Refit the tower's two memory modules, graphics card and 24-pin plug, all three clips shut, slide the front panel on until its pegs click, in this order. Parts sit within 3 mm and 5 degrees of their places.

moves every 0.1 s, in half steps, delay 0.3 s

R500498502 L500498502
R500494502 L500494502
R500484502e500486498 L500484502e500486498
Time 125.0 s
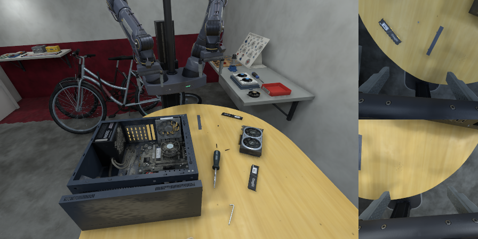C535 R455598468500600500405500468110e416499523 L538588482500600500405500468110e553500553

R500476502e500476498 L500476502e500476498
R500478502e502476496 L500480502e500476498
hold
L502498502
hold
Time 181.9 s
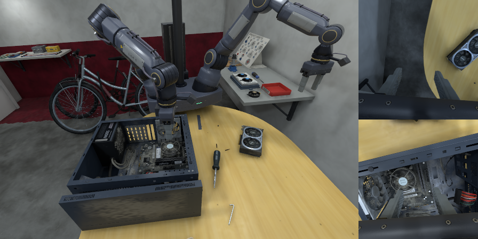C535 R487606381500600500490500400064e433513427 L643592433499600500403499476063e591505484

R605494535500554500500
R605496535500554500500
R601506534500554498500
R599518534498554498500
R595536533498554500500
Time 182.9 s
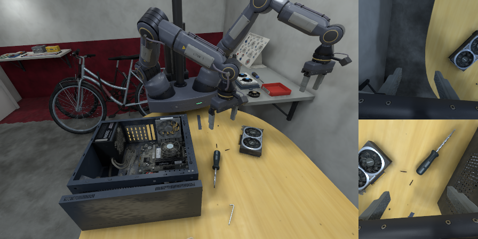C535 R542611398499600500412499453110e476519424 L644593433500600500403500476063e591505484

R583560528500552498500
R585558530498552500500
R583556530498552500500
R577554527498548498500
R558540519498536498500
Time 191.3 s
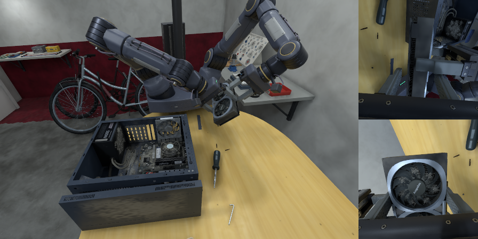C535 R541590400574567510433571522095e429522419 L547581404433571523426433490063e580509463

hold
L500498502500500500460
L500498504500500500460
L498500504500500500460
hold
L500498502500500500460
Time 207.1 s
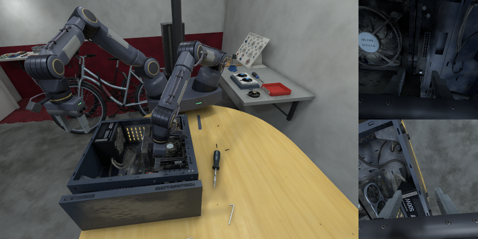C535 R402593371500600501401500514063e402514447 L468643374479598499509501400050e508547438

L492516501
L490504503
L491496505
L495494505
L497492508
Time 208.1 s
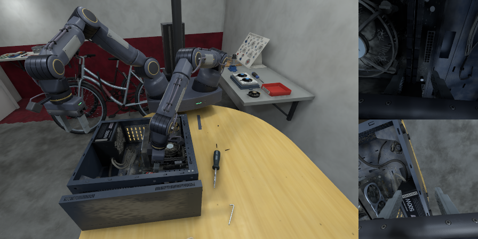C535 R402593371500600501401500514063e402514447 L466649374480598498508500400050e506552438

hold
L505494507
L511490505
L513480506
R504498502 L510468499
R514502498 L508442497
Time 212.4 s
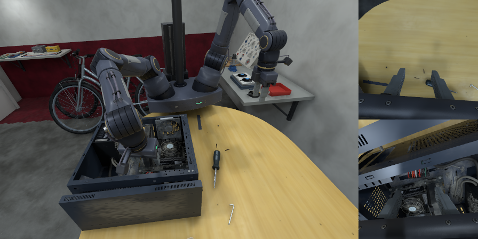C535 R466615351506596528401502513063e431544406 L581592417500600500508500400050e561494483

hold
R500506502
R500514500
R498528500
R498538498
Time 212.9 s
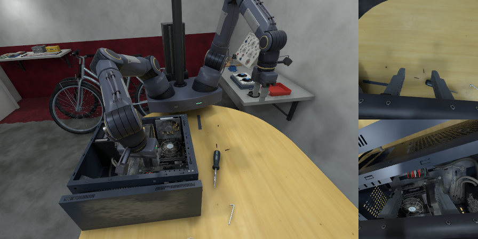C535 R466615351506596528401502513063e431544406 L581593417500600500508500400050e561494482

R498546498
R498542498
R498536498
R498526498
R500518498
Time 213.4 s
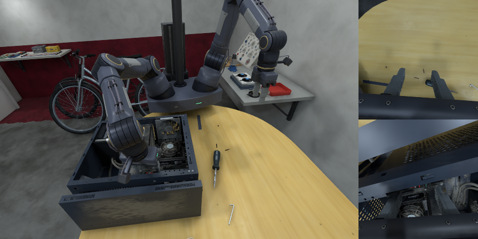C535 R465624350506596528401502512063e431548404 L581593417500600500508500400050e561494482

R500510500498500500460
R500504502498500500460
R500500504500500500460
R500498502
R500498502500500500460
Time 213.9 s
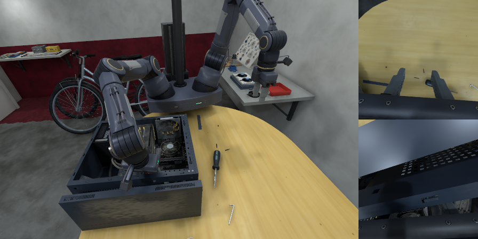C535 R465630350506596527401502513063e432552403 L581593417500600500508500400050e561494482

R500498502500500500490
R502496502500500500490
R503494510498500500490
R506494519
R513498530492496501500
R522508539486492500500e476468517
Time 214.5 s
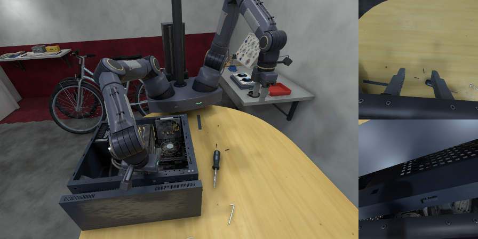C535 R465630350506596528401502513051e432552403 L581593417500600500508500400050e561494482

R531520544480488502500e476468519
R537530543476486501500
R543534541474484501500
R544532537472484501500
R542530537466486502500
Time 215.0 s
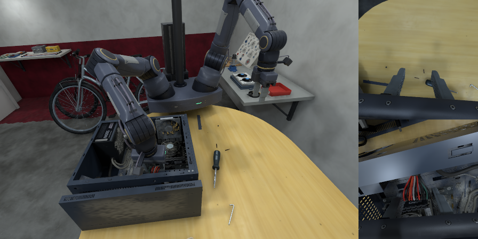C535 R469632357504598517400503507051e426544407 L581593417500600500508500400050e561494482

R534526532462488499500
R525518527456490497500e526456517
R519512522452492496500e536454518
R516504520461494493500e535462514
R514500514473494493500
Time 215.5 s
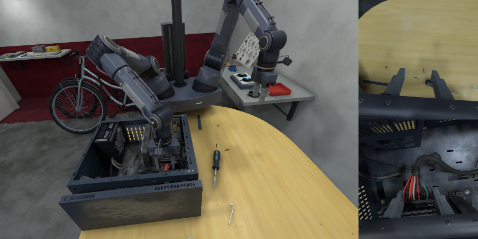C535 R478642367499599485400499494051e429535411 L580593417500600500508500400050e561494482

R513498506485496494500
R514496504492496497500
R512494501
hold
hold
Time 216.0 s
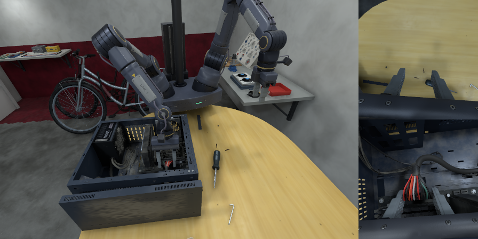C535 R479644370502592461400499494051e436527413 L580593417500600500508500400050e561494482

R516496504498492502500
R517498506497490506500
R517500506
R516500502
R514500498
R513498495
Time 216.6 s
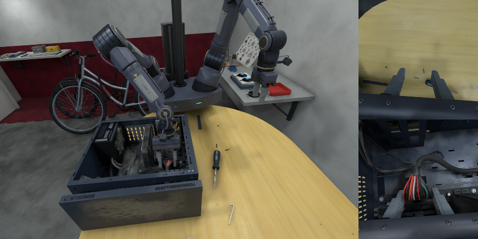C535 R480644371500592460400496492051e437527413 L580593417500600500508500400050e561494482

R513498493
R513498493
R515498496498494500500
R518498498
R520498500498496498500
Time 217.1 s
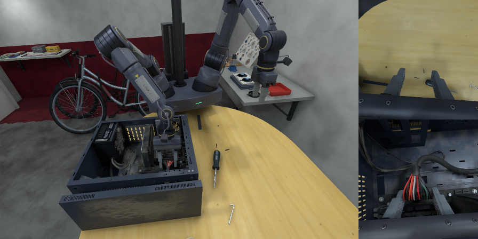C535 R480645371499592460400496492051e438528413 L581592417500600500508500400050e561494482

R520500500498496496500
R516498500499494494500
R514498500497494490500
R514500500497494490500
R514502500499494492500
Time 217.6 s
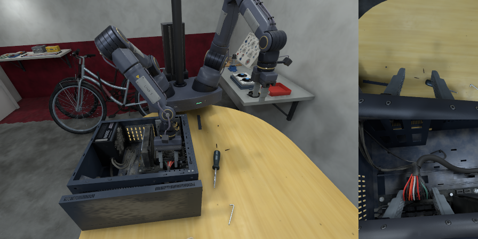C535 R481645371499592461400495492051e439528412 L580593417500600500508500400050e561494482

hold
hold
R514498502
R514496502
R514492504
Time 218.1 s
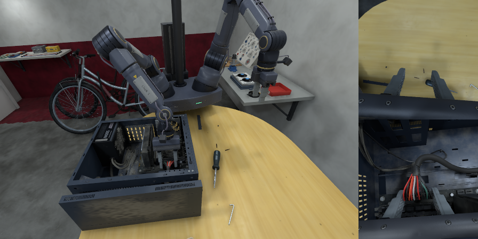C535 R481645371503592460400500491051e436528413 L580593417500600500508500400050e561494482

R514490504
R512490503
hold
hold
R508494503500498500505
R502496502500500500510
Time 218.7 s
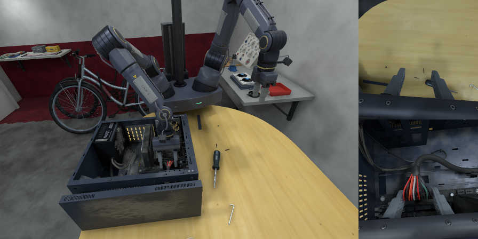C535 R481645371504592460400500491051e436528413 L581593417500600500508500400050e561494482

R502496502500498500507
hold
hold
hold
R498496498498500500500
R498490498
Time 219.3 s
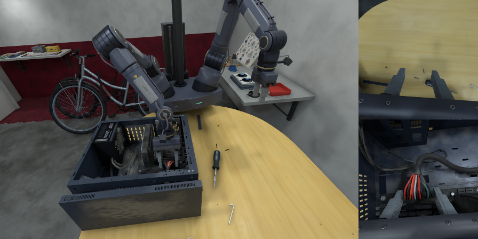C535 R481645371503592461400500492061e436528413 L581592417500600500508500400050e561494482

R500486500
R500484500
R500484500498500502500
R500488500
R500492502
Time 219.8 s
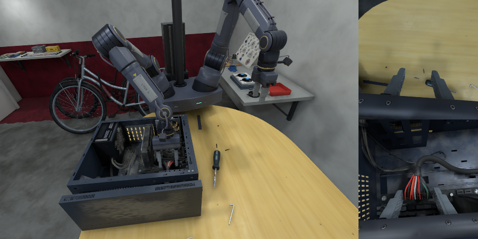C535 R481643371503592460400500491058e436527414 L581593417500600500508500400050e561494482

hold
hold
R500500500500500500495
hold
R500498502
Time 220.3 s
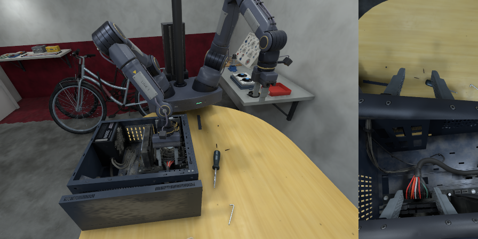C535 R481641371503591459400499491058e436525415 L581593417500600500508500400050e561494482

hold
R500498502500500500495
hold
R502498502500500500495
hold
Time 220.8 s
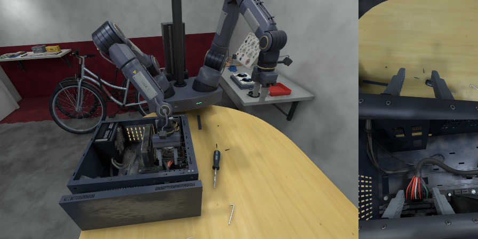C535 R481641370503591459400499491048e436525415 L581593417500600500508500400050e561494482

R502500502
R502502502
R502504500500500498495
R502512500
R502520500
R502526500
R502534500
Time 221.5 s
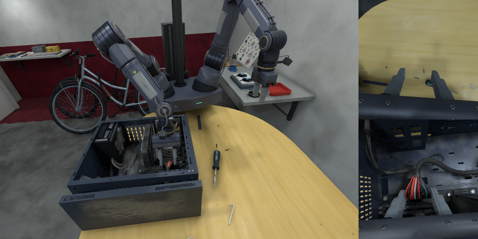C535 R480641370502591459400499492047e436525415 L581592417500600500508500400050e561494482

R502540500
R502548500
R500498498500500500500
hold
hold
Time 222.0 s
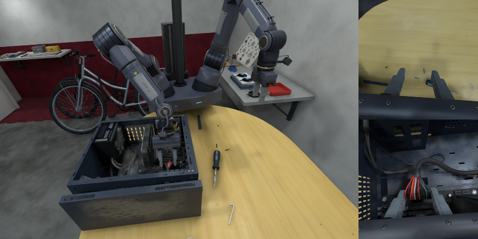C535 R480642370502591458400499492047e436527414 L581592418500600499508499400050e561494482

hold
hold
R502494498
R502498498
R500504498
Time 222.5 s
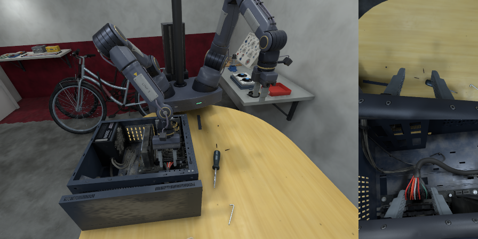C535 R480643370502591459400499492047e436527414 L581592417500600500508500400050e561494482

R500510498
R500518498500498498500
R500524498
R500528498
R500530498
hold
